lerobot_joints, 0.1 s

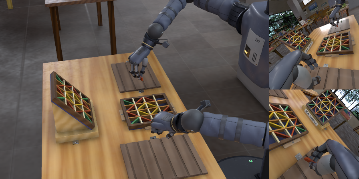R joints 104 66 -120 113 66 -39 36, 530 -270 65, 2 0 -100, 92 39 1, 1, tips 15 38 124, 23 54 125, 5 54 125, -10 42 56, -22 42 51. L joints 58 61 -63 97 112 -48 -33, 541 203 93, -1 -34 -94, -58 77 -27, 24, tips 15 -27 124, 24 -66 125, 6 -66 126, -10 -40 66, -21 -39 60. Torso joints 630. Base. Camera 832 1222 929, -16 -84 -53, -98 20 -3
{"right_j1.pos": 103.8, "right_j2.pos": 66.4, "right_j3.pos": -120.0, "right_j4.pos": 113.0, "right_j5.pos": 65.8, "right_j6.pos": -38.5, "right_j7.pos": 35.6, "right_grip.pos": 1, "right_thumb_x.pos": 14.9, "right_thumb_y.pos": 37.8, "right_thumb_z.pos": 124.0, "right_index_x.pos": 23.1, "right_index_y.pos": 53.7, "right_index_z.pos": 125.3, "right_middle_x.pos": 5.5, "right_middle_y.pos": 53.8, "right_middle_z.pos": 125.0, "right_ring_x.pos": -10.1, "right_ring_y.pos": 42.5, "right_ring_z.pos": 56.0, "right_little_x.pos": -21.8, "right_little_y.pos": 41.7, "right_little_z.pos": 51.1, "left_j1.pos": 58.1, "left_j2.pos": 61.5, "left_j3.pos": -62.6, "left_j4.pos": 97.5, "left_j5.pos": 111.6, "left_j6.pos": -47.6, "left_j7.pos": -32.7, "left_grip.pos": 25, "left_thumb_x.pos": 15.1, "left_thumb_y.pos": -27.2, "left_thumb_z.pos": 124.3, "left_index_x.pos": 23.8, "left_index_y.pos": -66.0, "left_index_z.pos": 125.0, "left_middle_x.pos": 6.5, "left_middle_y.pos": -66.1, "left_middle_z.pos": 125.7, "left_ring_x.pos": -9.7, "left_ring_y.pos": -40.0, "left_ring_z.pos": 65.7, "left_little_x.pos": -21.4, "left_little_y.pos": -39.2, "left_little_z.pos": 59.7, "t1.pos": 629.7, "forward.pos": 0.0, "left.pos": 0.0, "turn_left.pos": 0.0}

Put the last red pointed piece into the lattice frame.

{"right_j1.pos": 105.1, "right_j2.pos": 62.0, "right_j3.pos": -121.4, "right_j4.pos": 117.0, "right_j5.pos": 63.5, "right_j6.pos": -38.1, "right_j7.pos": 39.6, "right_grip.pos": 0, "right_thumb_x.pos": 16.2, "right_thumb_y.pos": 52.9, "right_thumb_z.pos": 118.8, "right_index_x.pos": 21.8, "right_index_y.pos": 46.2, "right_index_z.pos": 122.4, "right_middle_x.pos": 5.6, "right_middle_y.pos": 46.4, "right_middle_z.pos": 121.7, "right_ring_x.pos": -10.2, "right_ring_y.pos": 42.6, "right_ring_z.pos": 55.9, "right_little_x.pos": -21.5, "right_little_y.pos": 42.0, "right_little_z.pos": 50.7, "left_j1.pos": 58.4, "left_j2.pos": 61.5, "left_j3.pos": -62.5, "left_j4.pos": 97.6, "left_j5.pos": 111.6, "left_j6.pos": -47.9, "left_j7.pos": -32.4, "left_grip.pos": 25, "left_thumb_x.pos": 15.0, "left_thumb_y.pos": -27.7, "left_thumb_z.pos": 124.2, "left_index_x.pos": 23.8, "left_index_y.pos": -66.1, "left_index_z.pos": 125.0, "left_middle_x.pos": 6.5, "left_middle_y.pos": -65.9, "left_middle_z.pos": 125.8, "left_ring_x.pos": -9.7, "left_ring_y.pos": -39.9, "left_ring_z.pos": 65.7, "left_little_x.pos": -21.2, "left_little_y.pos": -39.3, "left_little_z.pos": 59.8, "t1.pos": 626.6, "forward.pos": 0.0, "left.pos": 0.0, "turn_left.pos": 0.0}
